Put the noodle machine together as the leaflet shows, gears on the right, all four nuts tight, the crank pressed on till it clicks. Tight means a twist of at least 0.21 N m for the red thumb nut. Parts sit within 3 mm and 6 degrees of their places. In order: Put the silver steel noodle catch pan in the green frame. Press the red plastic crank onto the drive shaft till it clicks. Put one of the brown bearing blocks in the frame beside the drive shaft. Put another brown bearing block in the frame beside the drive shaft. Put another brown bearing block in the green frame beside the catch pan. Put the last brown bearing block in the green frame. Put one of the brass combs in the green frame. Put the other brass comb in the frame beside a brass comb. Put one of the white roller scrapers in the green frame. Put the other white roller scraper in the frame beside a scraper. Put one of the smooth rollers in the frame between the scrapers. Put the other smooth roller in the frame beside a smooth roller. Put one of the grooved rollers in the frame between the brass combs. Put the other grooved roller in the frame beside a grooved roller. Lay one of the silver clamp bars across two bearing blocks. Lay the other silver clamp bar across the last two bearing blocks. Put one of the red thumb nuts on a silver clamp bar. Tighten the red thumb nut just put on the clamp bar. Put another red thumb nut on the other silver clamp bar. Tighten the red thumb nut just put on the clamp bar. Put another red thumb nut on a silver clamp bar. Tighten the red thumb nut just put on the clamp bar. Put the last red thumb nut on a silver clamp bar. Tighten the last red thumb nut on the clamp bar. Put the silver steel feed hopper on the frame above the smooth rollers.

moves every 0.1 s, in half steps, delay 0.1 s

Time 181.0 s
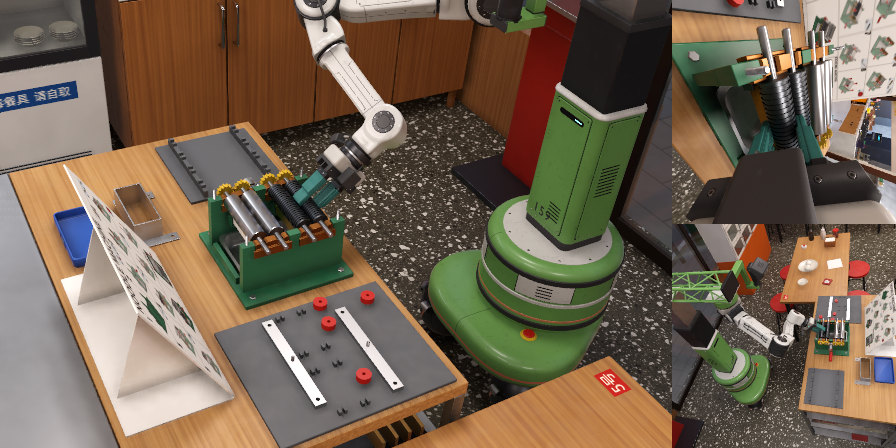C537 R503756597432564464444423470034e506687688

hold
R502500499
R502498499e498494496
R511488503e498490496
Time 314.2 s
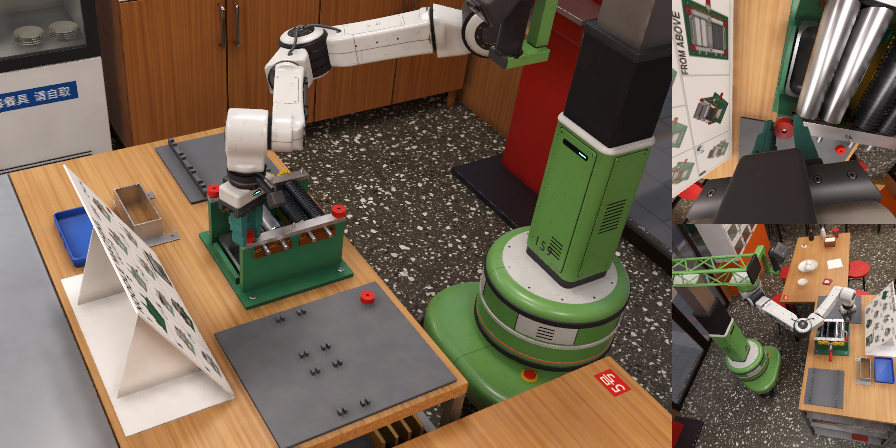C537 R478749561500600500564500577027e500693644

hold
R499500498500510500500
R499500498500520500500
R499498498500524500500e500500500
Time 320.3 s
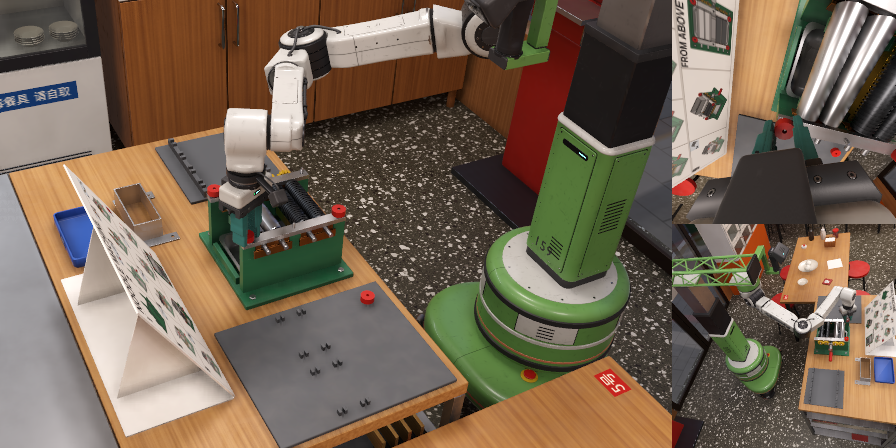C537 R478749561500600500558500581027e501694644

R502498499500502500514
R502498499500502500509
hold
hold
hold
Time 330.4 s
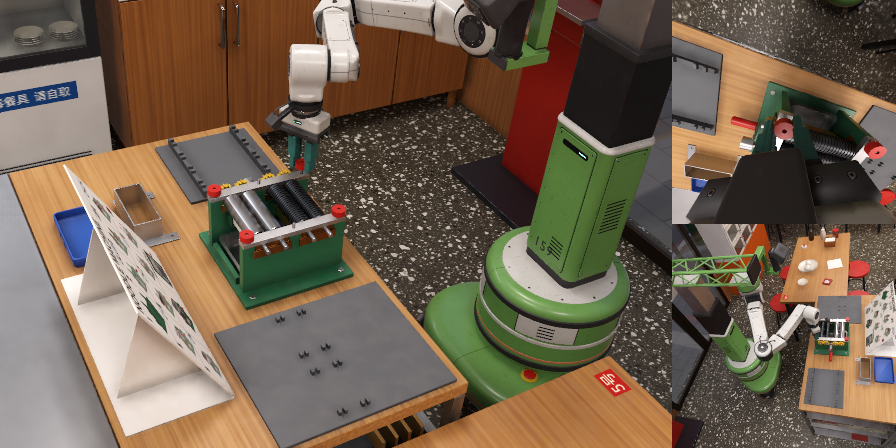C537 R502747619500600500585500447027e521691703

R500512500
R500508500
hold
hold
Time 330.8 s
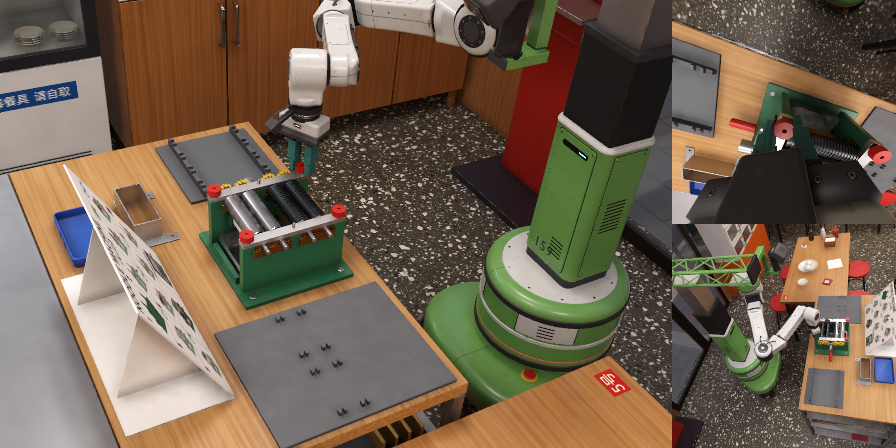C537 R502749620500600500585500447027e521692703

R502500499500546500500
R502500499500592500500
R502500499500612500504
R502500499500614500500
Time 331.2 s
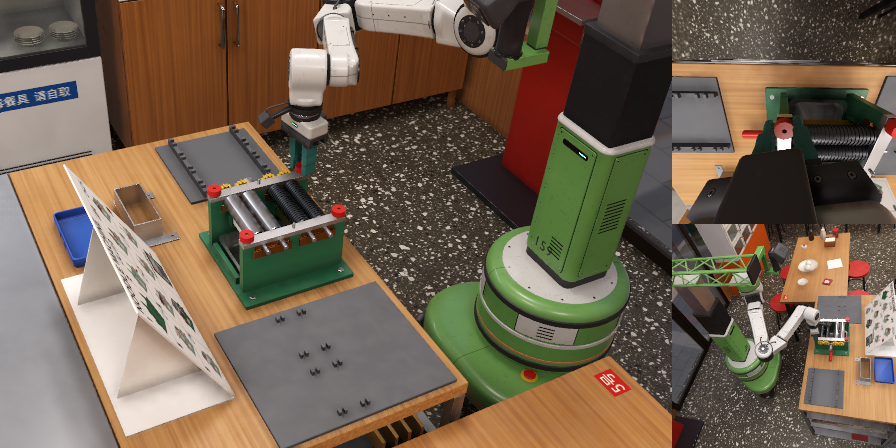C537 R502749619500600500556500417027e522694703

R502500499500614500500e504510498
R502500499500612500500e498490501
R502500499500612500500
R502500499500614500500e500500500
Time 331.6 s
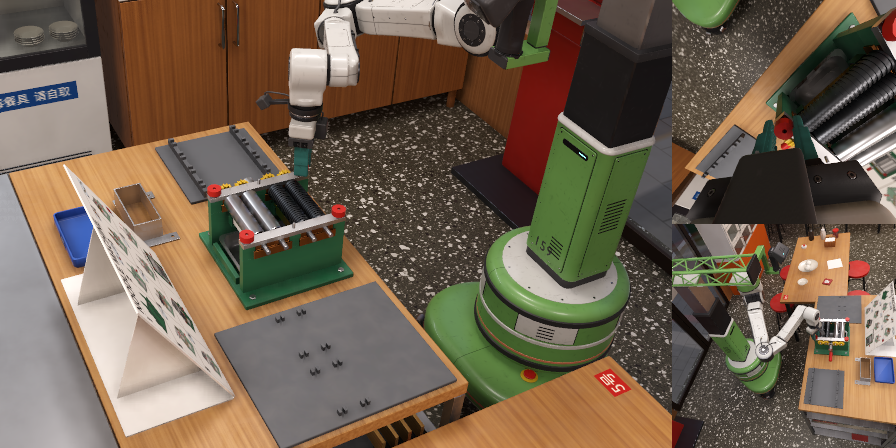C537 R502749619500600500478500403027e523697703

R502500499500614500500e497492499
R502500499500614500500
R503500501500614500500e504512498
R503500501500614500500e498492501
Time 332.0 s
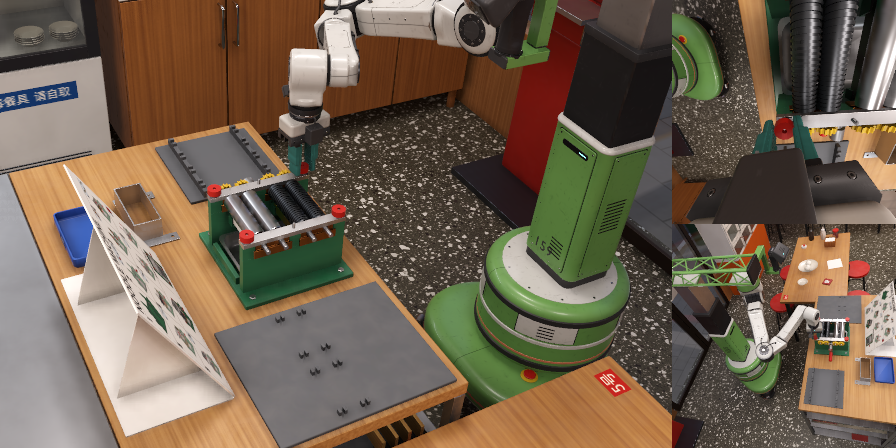C537 R502749619500600500413500451027e523698702

R503500501500612500500
R502500499500612500500e500504500
R502500499500614500500e497490504
R502500499500614500500
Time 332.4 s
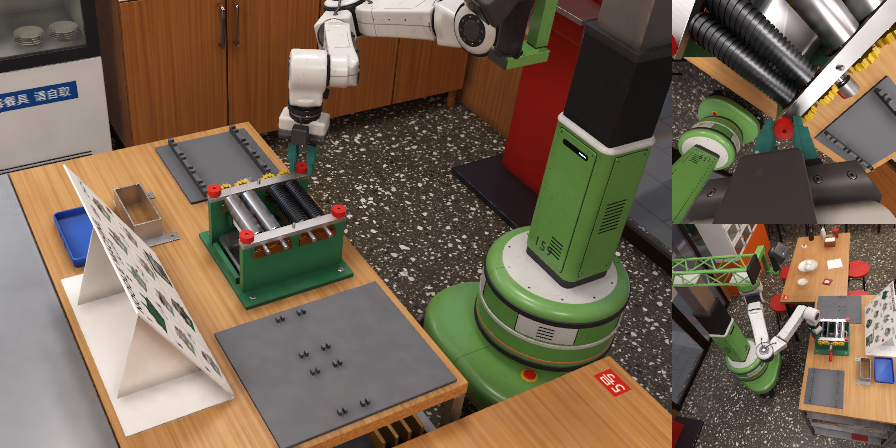C537 R502749619500600500402500520027e523698702

R503500501500614500500e503508501
R503500501498614501500e500488504
R502500499500614500500
R502500499500612500500e502508499
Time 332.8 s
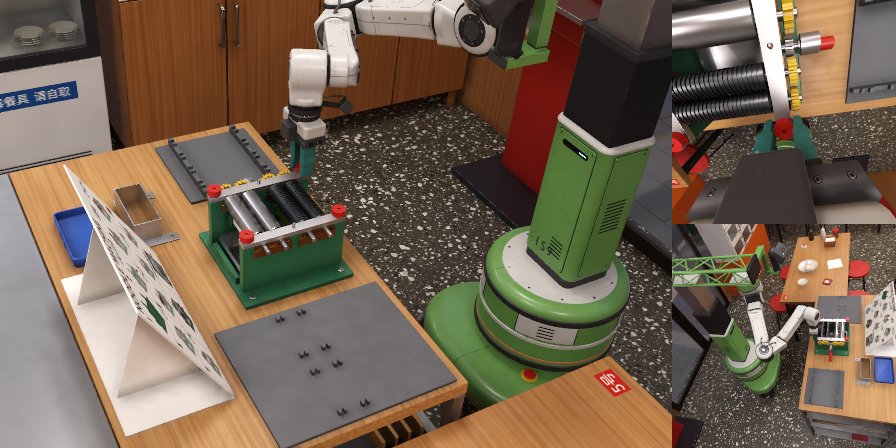C537 R502749619499600500458500591027e522697702

R502500499500612500500e498494501
R502500499500614500500e499496503
R502500499498614501500
R502500499498614501500e501498502
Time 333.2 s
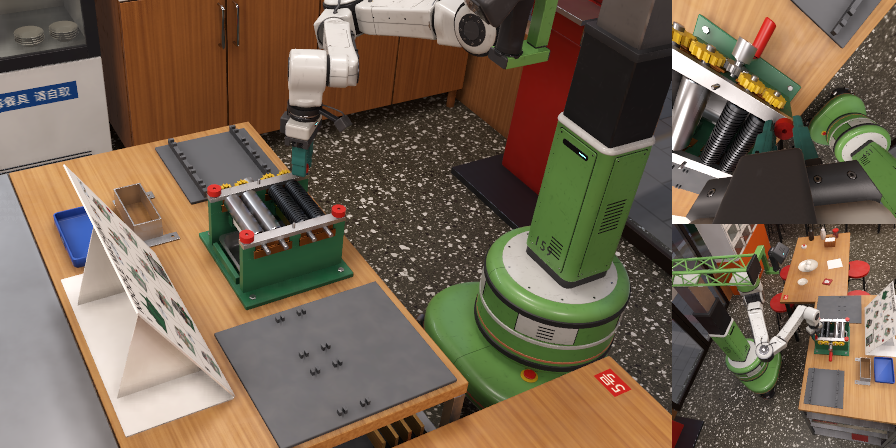C537 R502749619500600501538499593027e522697702

R502500499500614500500e496488502
R502500499500606500500
R502500499498568501500
hold
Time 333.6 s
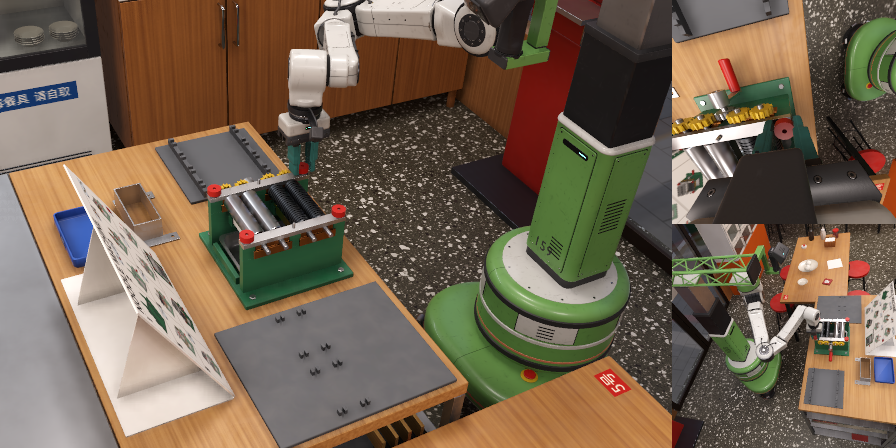C537 R502749620500600501592500540027e523698702

hold
hold
R502500499499500498515
R502500499499500498509
hold
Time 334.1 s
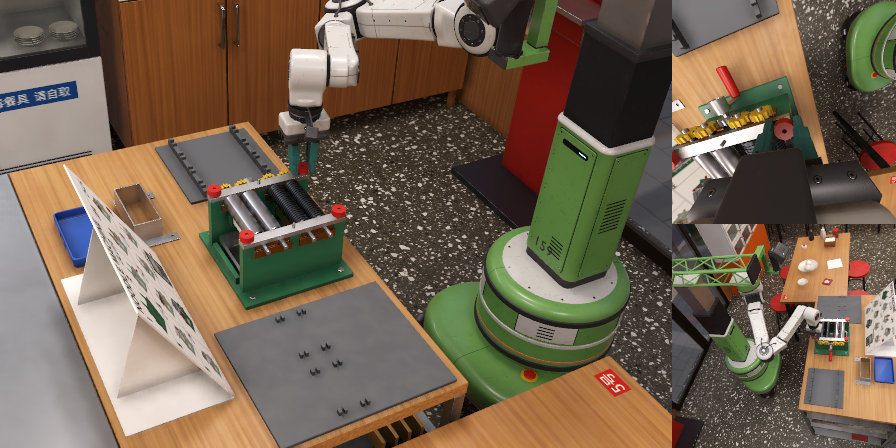C537 R502749619500600500593500536027e523700702

R502500499500498500500
hold
hold
R500498500500474500500
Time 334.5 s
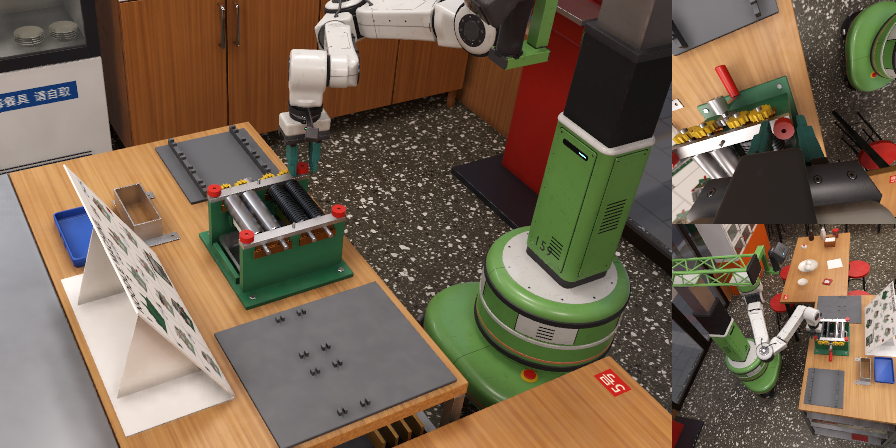C537 R502749619500600500593500536036e523700702

R500498500500428500500e493474504
R500498500500394500500
R500500500500382500500
R502500499500380500500e493466504
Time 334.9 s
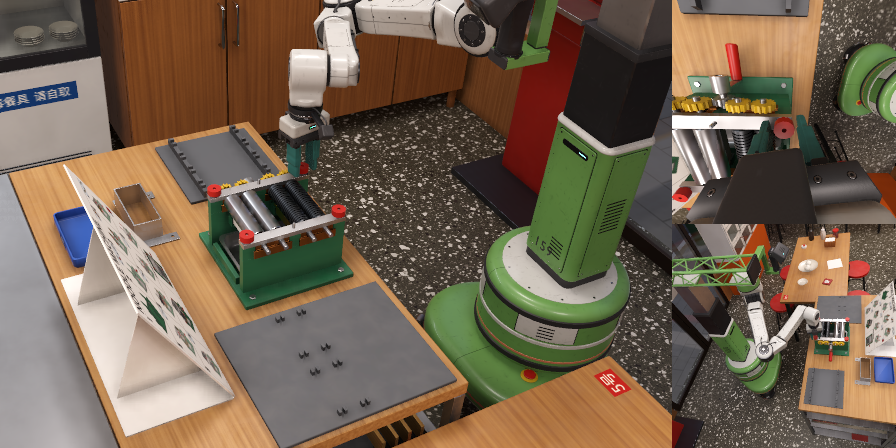C537 R502749619500600500569500572036e522696703

R500498500500380500500
R500498500500380500500
R500500500500380500500e494468501
R500500500500380500500
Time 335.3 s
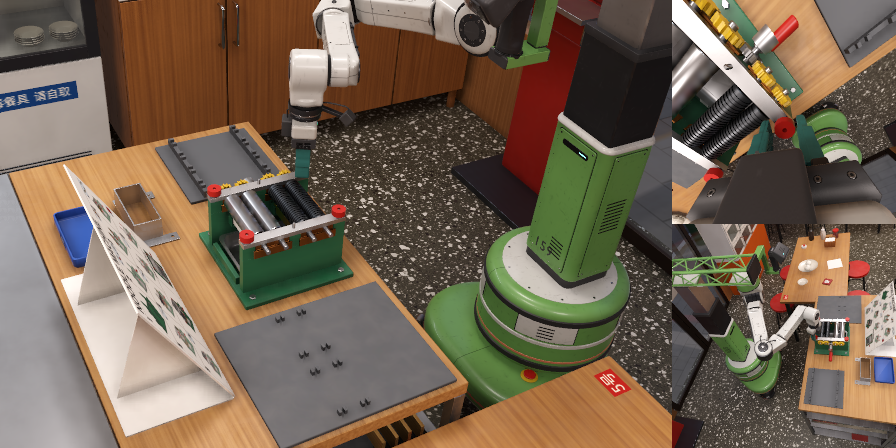C537 R502749619500600500489500599036e521689703

R500500500500380500500
R500500500500380500500e495470498
R500498500500380500500
R500498500500380500500
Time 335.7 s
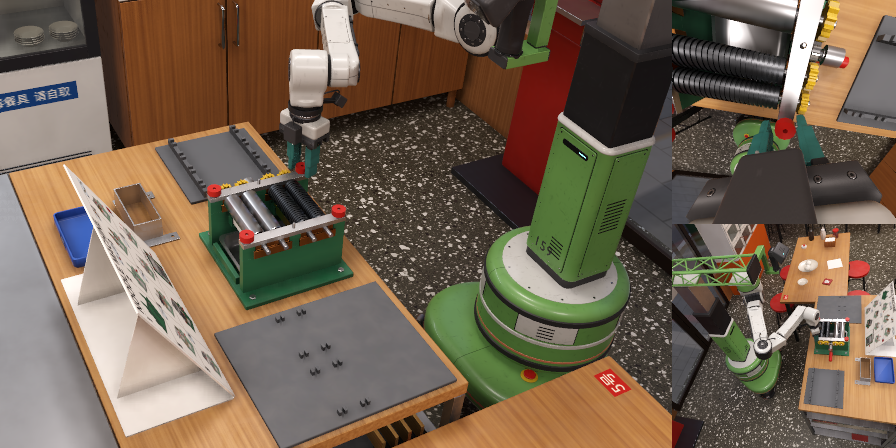C537 R502749619500600500417500555036e519683703

R503500501502380499500
R503498501500380500500e494464496
R500498500500380500500
R498498501500380500500
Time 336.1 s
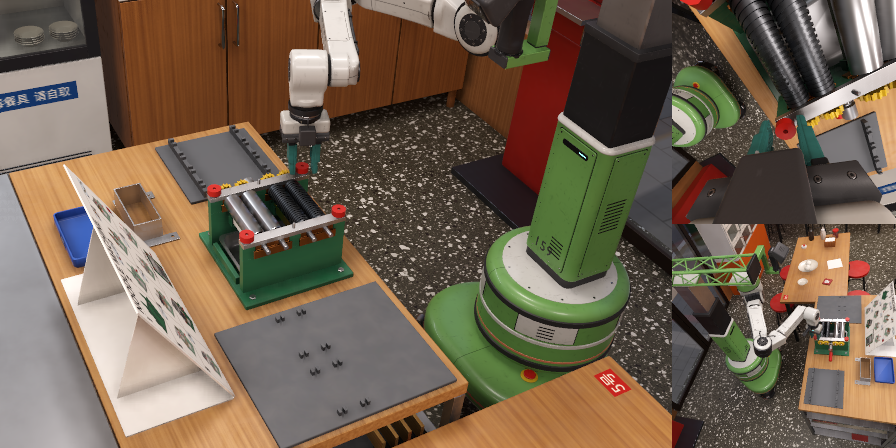C537 R502749619500600500404500472036e518676703

R500498500500380500500e496474497
R501500502500380500500
R500500500500380500500
R500502500500380500500e496478493
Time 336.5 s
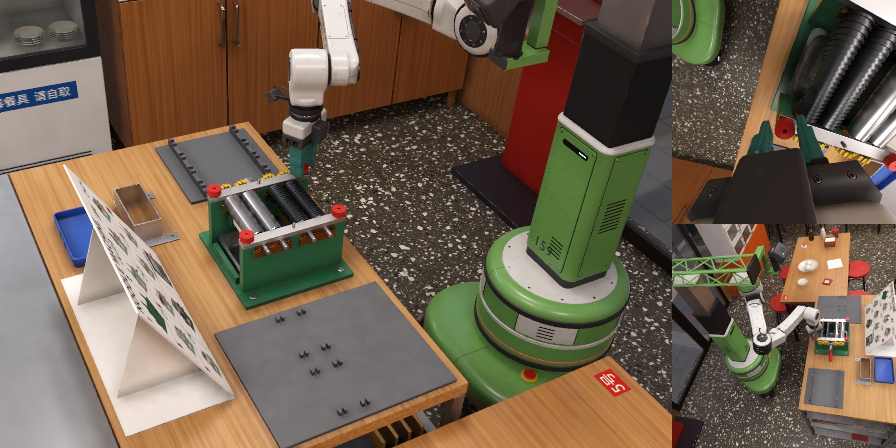C537 R502749619500600500460500408036e517670702

R500500500500380500500
R500498500500380500500
R500498500500380500500e497472495
R500500500500380500500
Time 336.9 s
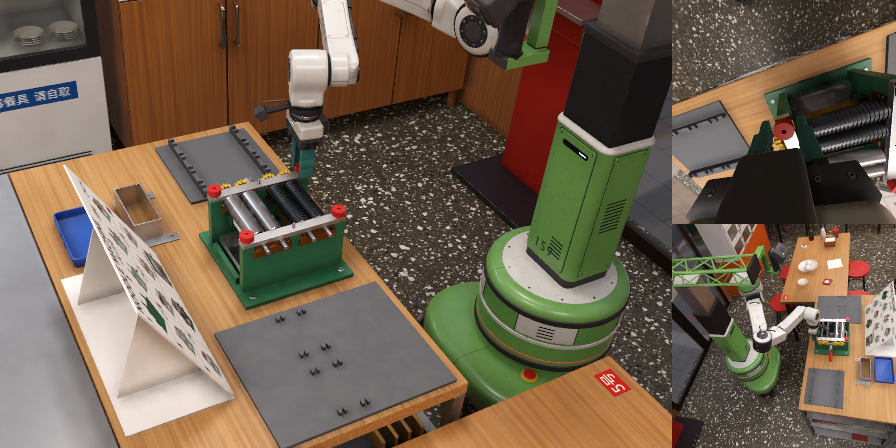C537 R502749619500600501544500410036e517666700

R500500500500380500500
R500498500500406500500
R500498500500452500500
hold
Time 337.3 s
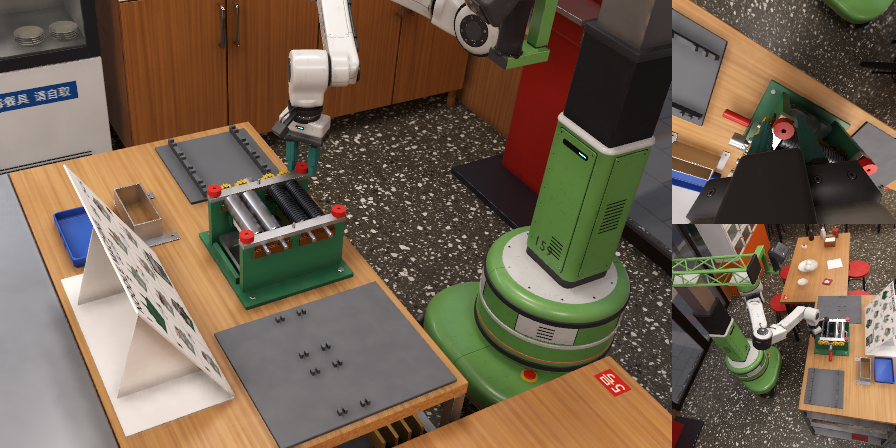C537 R502749619500600501595500470036e516661699

hold
hold
R500500500500500500483
hold
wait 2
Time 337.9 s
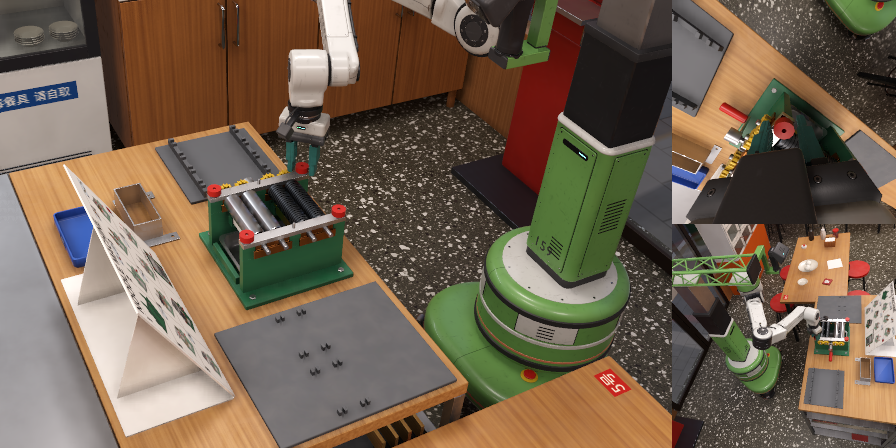C537 R502749619500600500597500476036e516661699

hold
hold
hold
hold
R502498499500526500500
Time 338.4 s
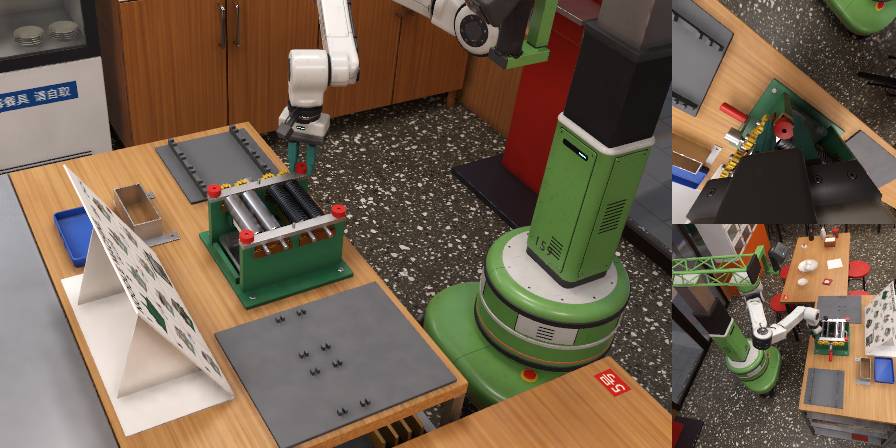C537 R502749619500600500597500476027e516661699

R503498501500572500500e502508504
R503498501500606500500
R503498501500618500500
R503498501500620500500e503524505
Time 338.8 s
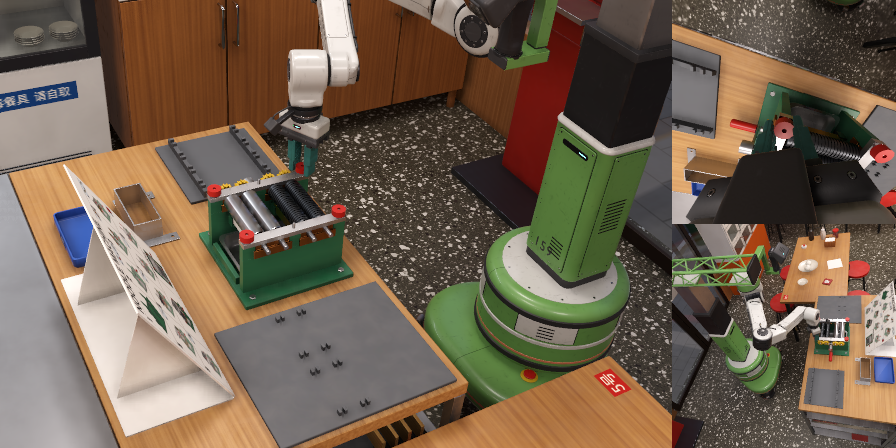C537 R502749619500600501578500437027e516663700

R503498501500620500500
R503498501500620500500
R503498501500620500500e504522507
R504498500500620500500
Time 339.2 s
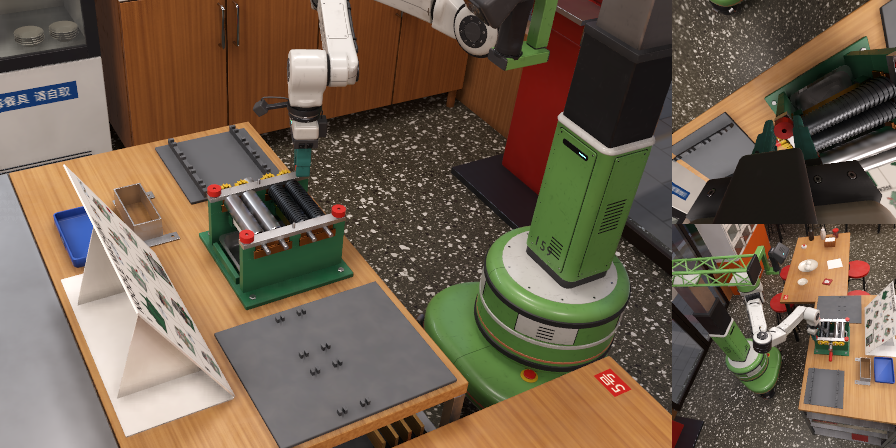C537 R502749619500600500514500401027e517669701

R504498498500620500500
R504498498500620500500e502524504
R504498498500620500500
R504498498498620501500
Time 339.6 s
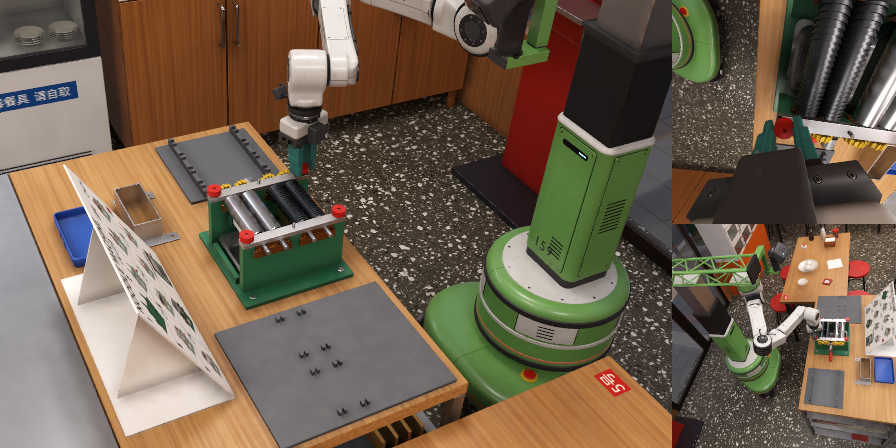C537 R502749620500600501426500433027e518674702

R504498498498618501500
R504498498500618500500
R504498498500620500500e504526500
R504498498500620500500
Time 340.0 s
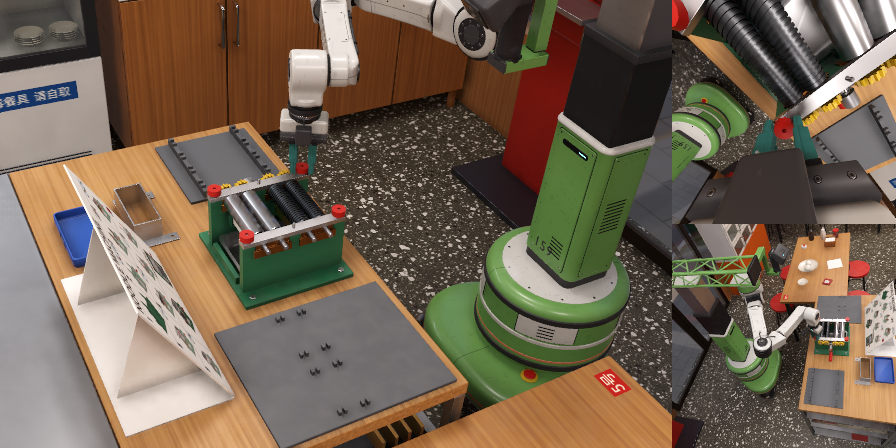C537 R502749620500600500400500501027e519680703

R501498497500620500500e504528500
R501498497498620501500
R501498497498620501500e506526504
R501498497498620501500
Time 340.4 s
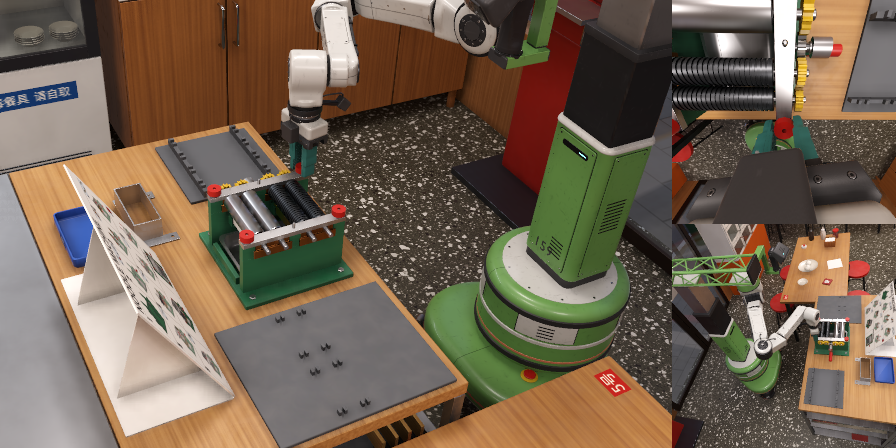C537 R502749619500600501445500583027e520686703

R501500497500620500500
R501498497500620500500
R502498499498620501500e509530500
R500498500498620501500
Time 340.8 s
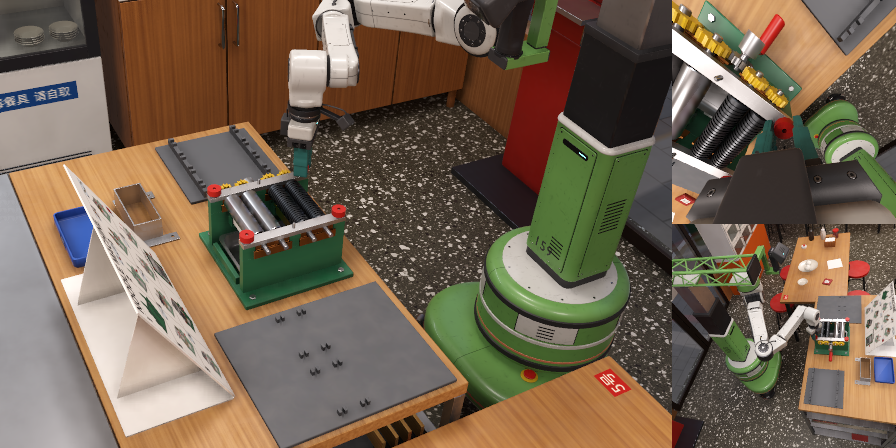C537 R502749619500600501527499596027e521692703

R500500500500620500500
R500498500500594500500
R500498500500548500500
hold
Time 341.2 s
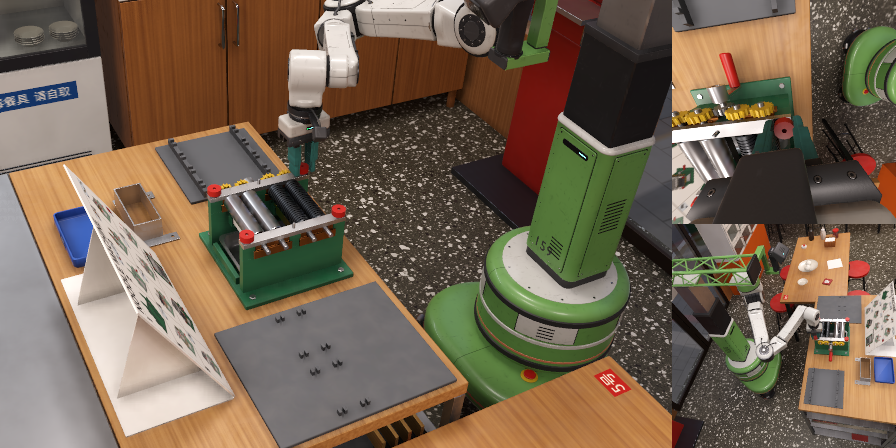C537 R502749619500600500585500553027e523699702

hold
hold
R500498500500500500515
R500498500500500500510
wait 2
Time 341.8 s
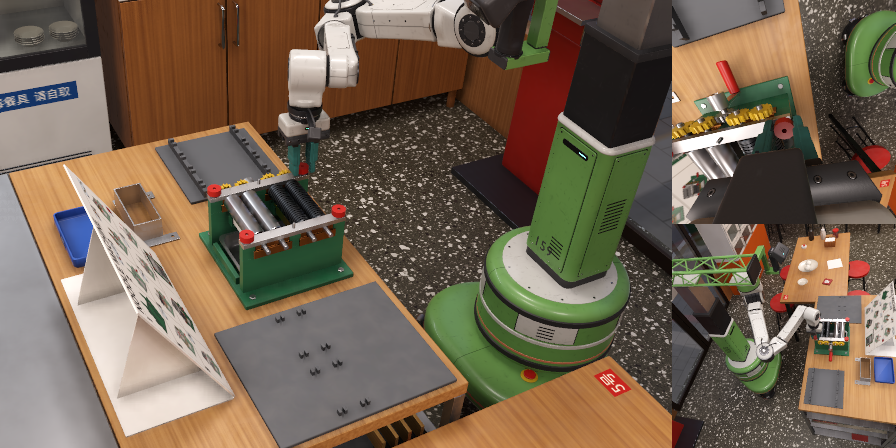C537 R502749619500600500591500542027e523700702

hold
hold
R502500499500474500500e497488504
R502500499500428500500
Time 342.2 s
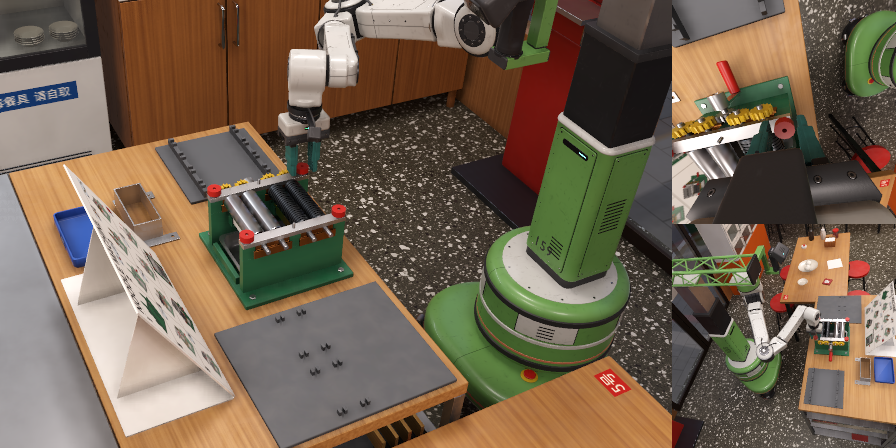C537 R502749619500600500590500544037e523700702

R500500500500394500500e492464506
R500500500500384500500
R500500500500382500500
R502498499500382500500e493466504
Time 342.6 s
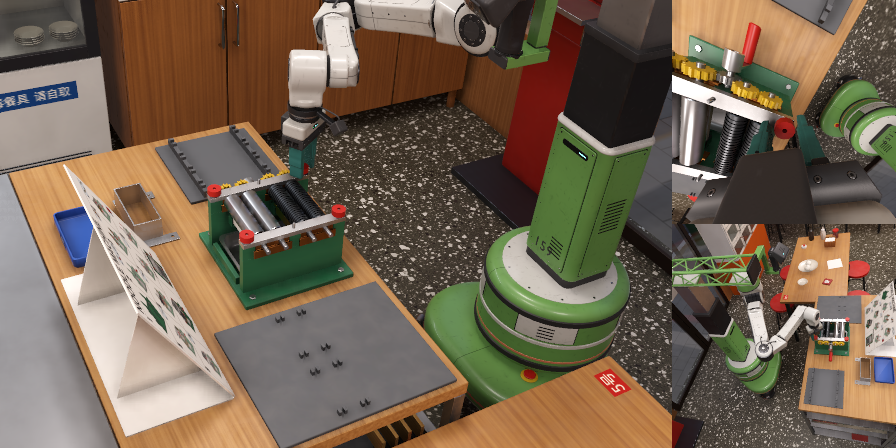C537 R502749619500600501537500593037e521693703

R503498501500382500500
R502500499499382498500
R500500500499380498500e495468503
R500498500500380500500
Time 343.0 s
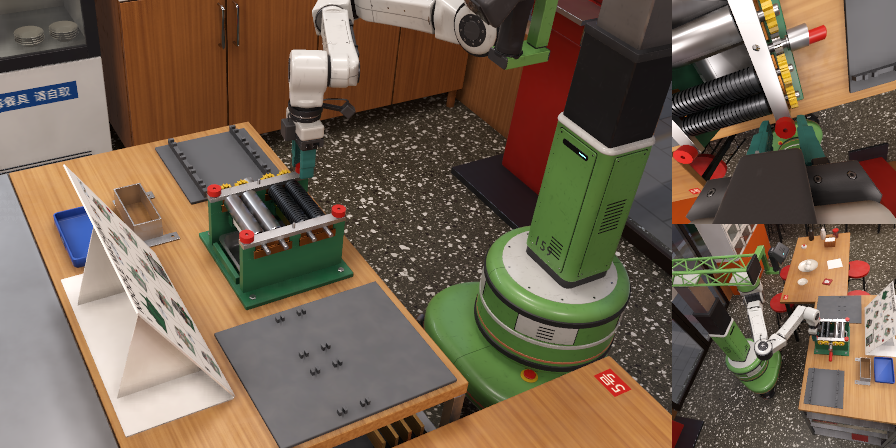C537 R502749619500600500453500588037e520687703

R500498500500382500500
R500500500500382500500e495470498
R501500502500382500500
R501498502500382500500
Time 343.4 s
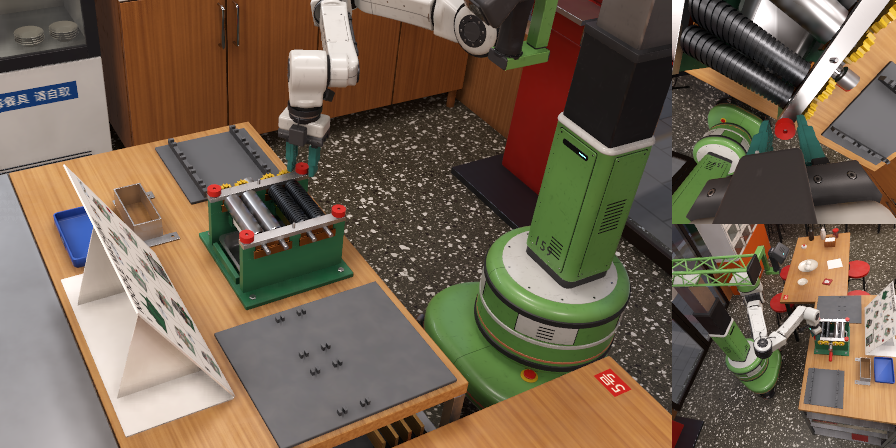C537 R502749619500600500402500522037e519681703

R500498500500382500500e495474496
R500498500500382500500
R500500500500382500500
R500500500500382500500e495472496
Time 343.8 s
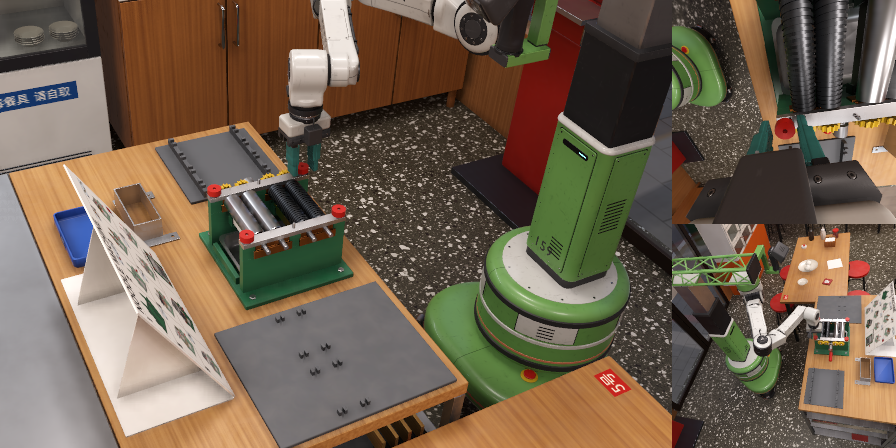C537 R502749619500600501420501440037e518675702

R500498500500380500500
R500498500500380500500
R500500500500382500500e497476495
R500500500500382500500
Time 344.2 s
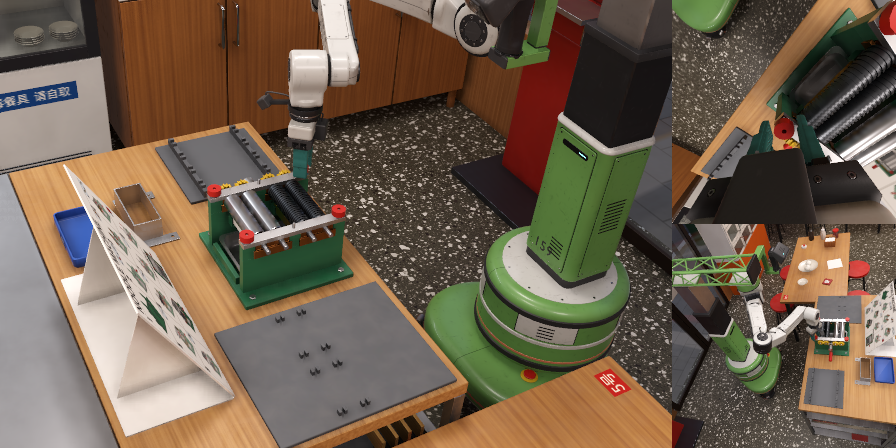C537 R502749619500600501493501400037e517669701

R500500500499382498500e497472495
R500498500500382500500
R500500500500382500500
R500500500500382500500
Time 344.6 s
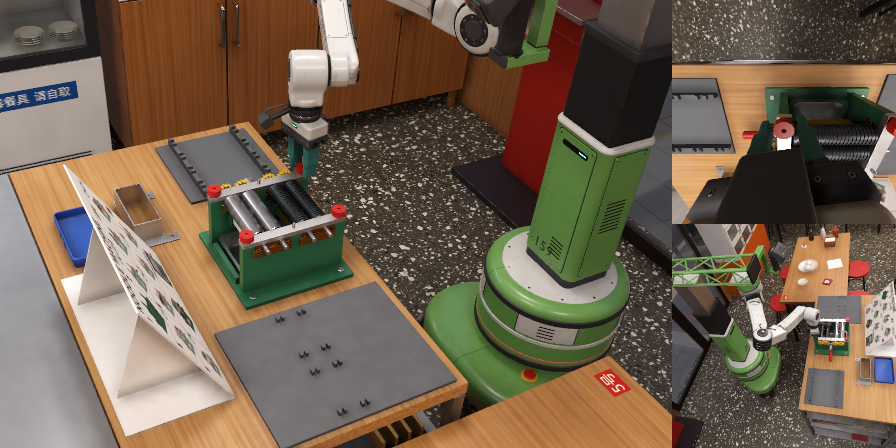C537 R502749619500600501571501430037e516664700

R500498500499408498500
R500498500500452500500
hold
hold
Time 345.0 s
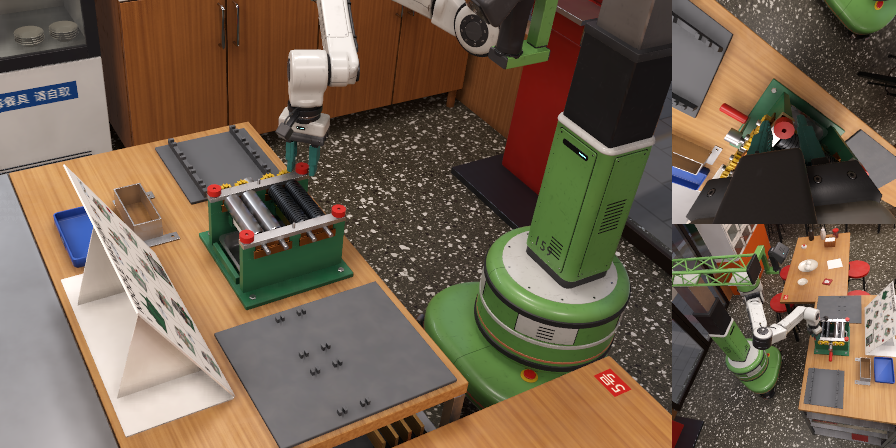C537 R502749619500600501597500476037e516661699

hold
R500500500500500500483
hold
hold
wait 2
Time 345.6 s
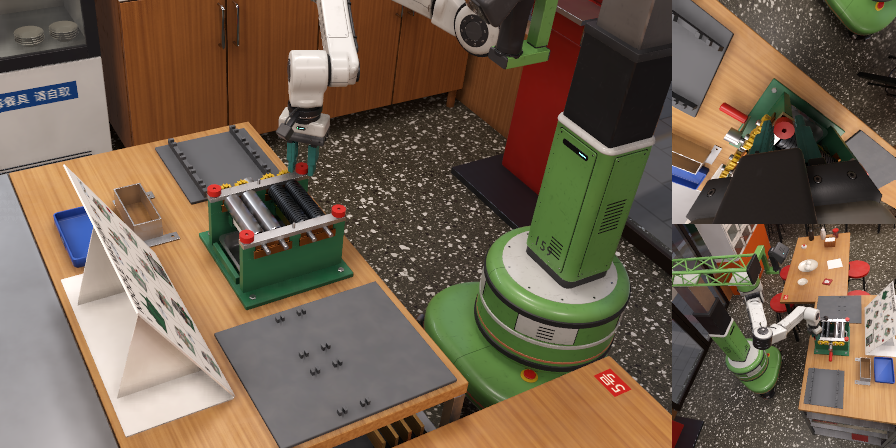C537 R502749619500600501597500476028e516661699

hold
R503500501500526500500e501498502
R503500501500572500500
R503500501500606500500
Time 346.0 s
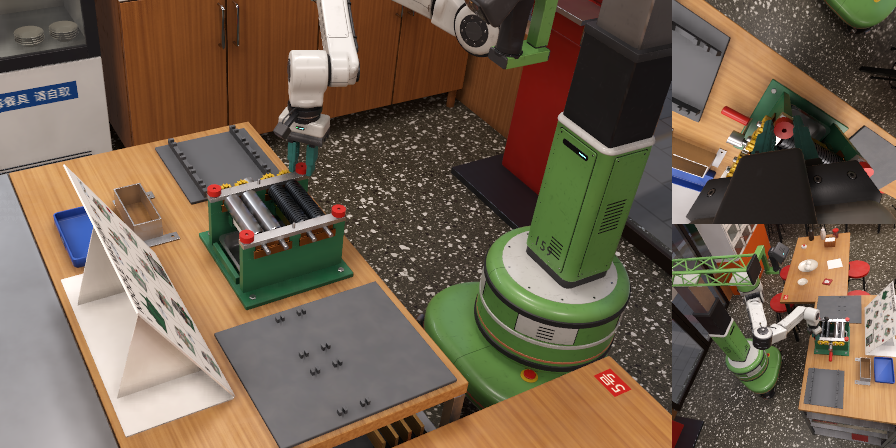C537 R502749619500600501593500463027e516661699

R503500501500618500500
R503500501500620500500e504520512
R503500501498620501500
R503500501500620500500
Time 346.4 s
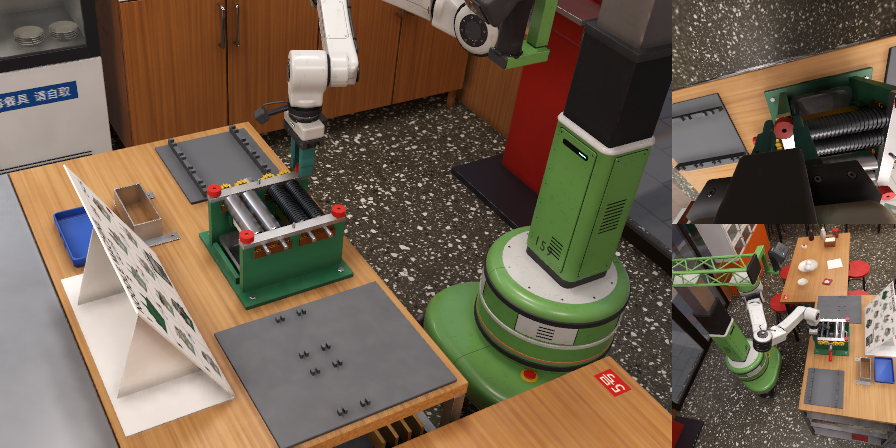C537 R501749619500600500534501406027e516666700

R504500500499618498500e505524509
R504500500499618498500
R504500500500620500500
R504500498500620500500
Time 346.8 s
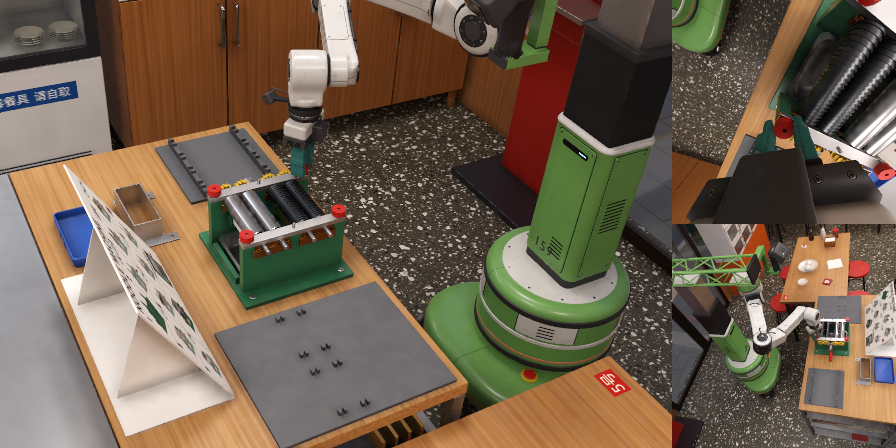C537 R502749620500600500452500413027e517670702

R504500498500620500500e504526503
R504500498497620499500
R504500498497620499500e505526504
R504500498497620499500
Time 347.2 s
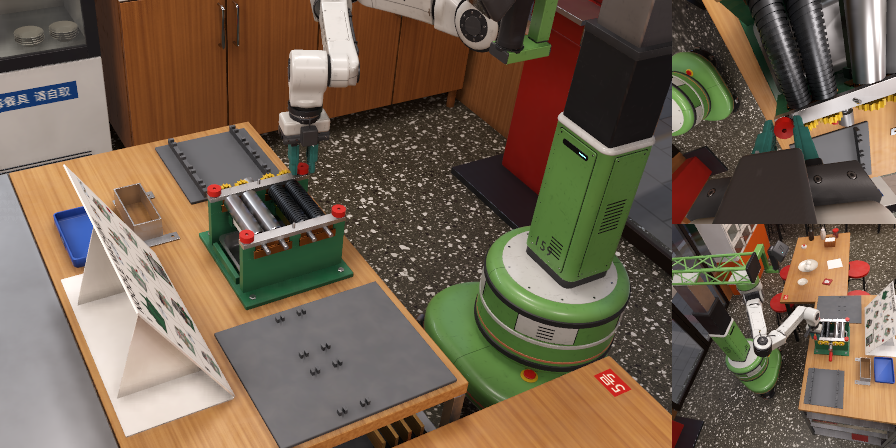C537 R502749620500600500402500480027e518676703

R504500498500620500500
R503500496500620500500
R501500497500618500500e504530498
R501500497498618501500
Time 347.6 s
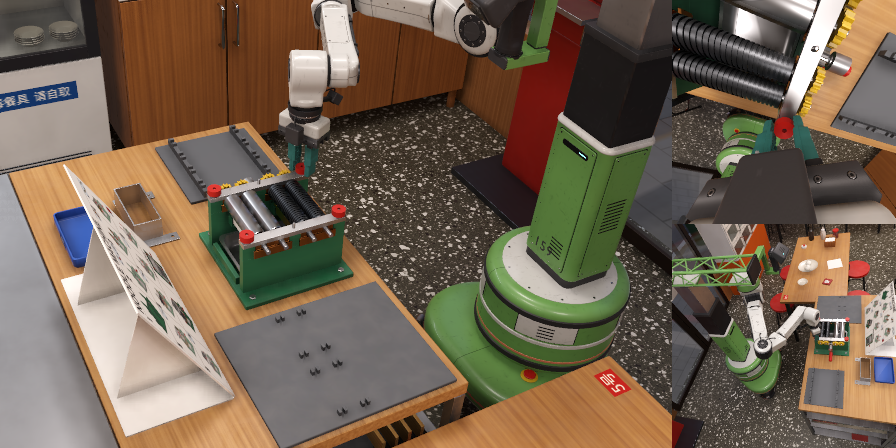C537 R502749620500600501421499562027e519683703

R501500497498620501500e506530499
R501500497498620501500
R501500497498620501500e506528499
R501500497498620501500
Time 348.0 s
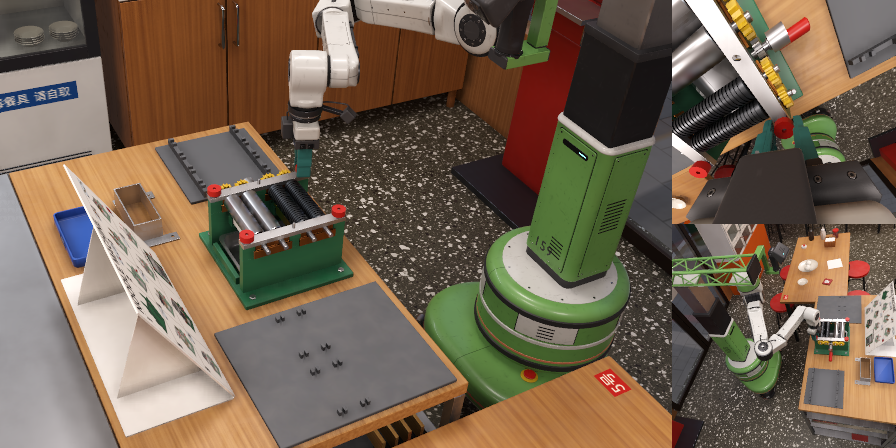C537 R502749619500600501495499600027e520689703

R500500500498620501500
R500500500498620501500e510536497
R500500500498620501500
R500500500500592500500
